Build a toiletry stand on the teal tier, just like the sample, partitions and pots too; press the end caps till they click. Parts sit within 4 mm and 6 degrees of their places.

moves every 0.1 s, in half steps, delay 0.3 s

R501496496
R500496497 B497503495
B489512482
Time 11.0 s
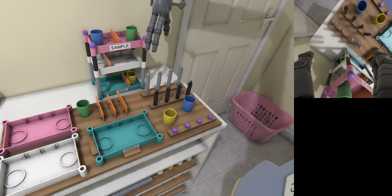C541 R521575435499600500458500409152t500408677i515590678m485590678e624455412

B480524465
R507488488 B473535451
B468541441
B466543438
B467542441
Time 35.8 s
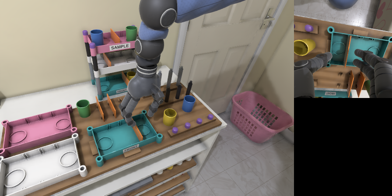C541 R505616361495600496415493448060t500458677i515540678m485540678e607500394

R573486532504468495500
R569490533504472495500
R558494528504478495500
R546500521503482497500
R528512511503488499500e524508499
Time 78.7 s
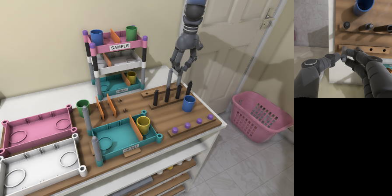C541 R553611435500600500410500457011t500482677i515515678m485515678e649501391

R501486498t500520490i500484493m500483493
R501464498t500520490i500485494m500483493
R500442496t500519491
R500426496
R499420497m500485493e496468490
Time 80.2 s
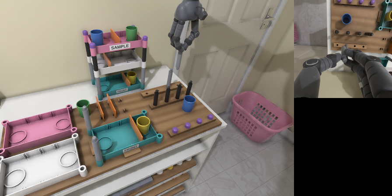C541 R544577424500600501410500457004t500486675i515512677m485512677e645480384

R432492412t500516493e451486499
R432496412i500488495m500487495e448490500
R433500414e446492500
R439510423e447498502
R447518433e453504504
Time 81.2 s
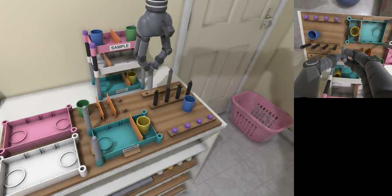C541 R511579383501600501410501457004t500486675i515512677m485513678e618470381

R500564496i500488495m500487495e491530516
R502556496e494542521
R500544496e497546523
R502528496
R501510498
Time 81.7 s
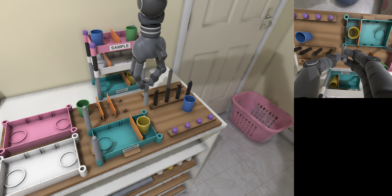C541 R508596380500600500410501457004t500485675i515512677m485513678e612476385

hold
hold
hold
R501498498499500502500
R499502497500500504500
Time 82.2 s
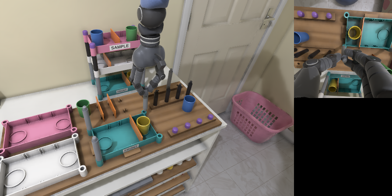C541 R508601380500600500410500457004t500485675i515512677m485513678e611482388

R497504497500500504500
R497504497
R499506497
R499508497
R499508497
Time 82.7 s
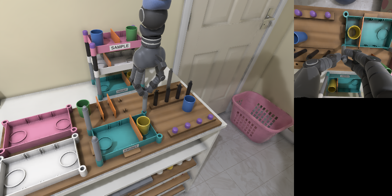C541 R508602380498600500410498457004t500485675i515512677m485513678e613484389

R502508496
R502508496
R501508498
R499506497
hold
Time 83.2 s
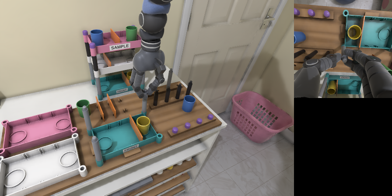C541 R508605380498600500410498457004t500485675i515512677m485513678e613485389

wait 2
Rt500513494i500491496m500490495
R501498498t500504498i500499499m500498498
Rt500494501i500508501m500507500
Rt500490501i500511501m500510501
Rt500489501i500511501m500510501
Rt500493501
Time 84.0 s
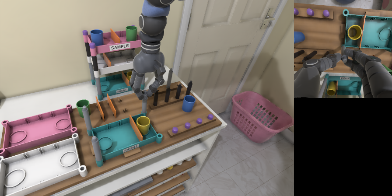C541 R508606380498600500410498457004t500485675i515512677m485513677e612486390

Rt500498500i500502500m500502500
Rt500501500
hold
hold
R499484497
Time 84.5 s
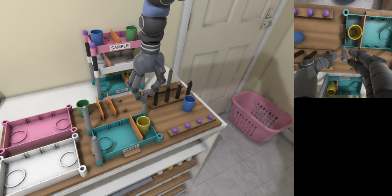C541 R508607380498600500410498457027t500474677i515524678m485524678e612486390

R499464497
R502450496e510480491
R500446496e509476489
R504454502e509484493
R510470513e513496499
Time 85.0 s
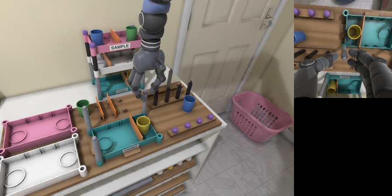C541 R508603381497600500410498457026t500476676i515523678m485524678e613485389

R519484527e521502502
R528494542e527506502
R536496554501500498500
R546498566
R551500577501500498500e543516505
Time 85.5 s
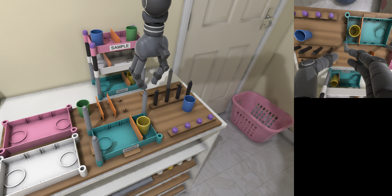C541 R510594384497600500410498457025t500476676i515523678m485524678e617480387

R556502585e544514503
R556502586501500498500e537516504
R557502584502500496500e533518505
R552504578e526516504
R545504568e520514504
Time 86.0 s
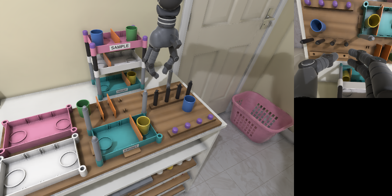C541 R523594404498600500410498457025t500476676i515523678m485524678e629483388

R538502555e516512502
R530504543
R519510527
R509520510
R502520501
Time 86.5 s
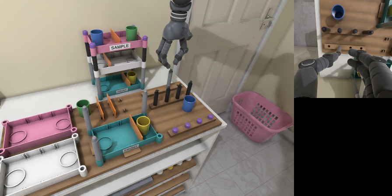C541 R537596425500600499410499457025t500476676i515523678m485524678e637487389

hold
hold
hold
hold
R500512496
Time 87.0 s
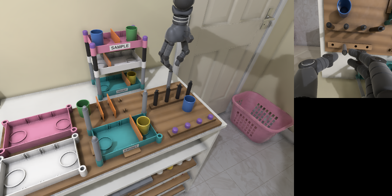C541 R539600429500600500410500457025t500476676i515523678m485524678e638489390

R502526496
R502532496
R502530496
R502526496e493512506
R500518496
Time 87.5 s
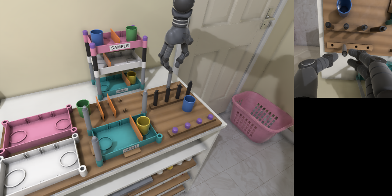C541 R539603429500600500410500457025t500476676i515523678m485524678e638491390

R500508496
hold
hold
R499496497
Rt500504500i500496500m500496500
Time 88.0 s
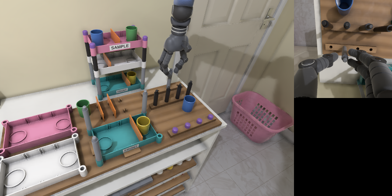C541 R539610429500600500410500457025t500476676i515523678m485524678e637493391

Rt500507500i500493500m500493500
Rt500507498i500495499m500495499
Rt500502500i500498500m500497500
Rt500504500i500496500m500495500
Rt500502501
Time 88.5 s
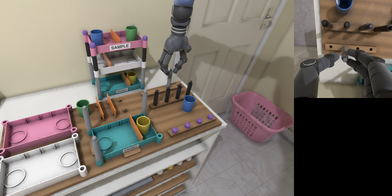C541 R539610429500600500410500457016t500480676i515519678m485519678e637494391

Rt500503500i500496500m500496500
Rt500506497i500496498m500495498
Rt500516492i500489495m500488494
Rt500523488i500483492m500482491
R501494498t500522489m500482492
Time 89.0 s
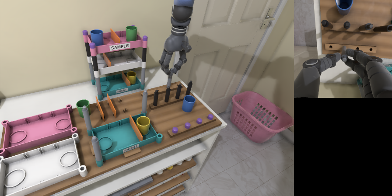C541 R539610429500600500410500457009t500483677i515516678m485515678e637493391

R502476496t500523488i500484493m500481492
R500454496t500523488i500483493
R499434497m500480491
R499422497i500482492e496468488
R500422496e495466487
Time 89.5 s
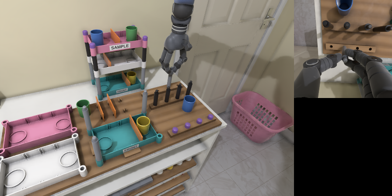C541 R539607429500600500410500457004t500487675i515513676m485513677e638493391

R499428493e496474490
R496440483e497478490
R493450469
R489460452
R486468438
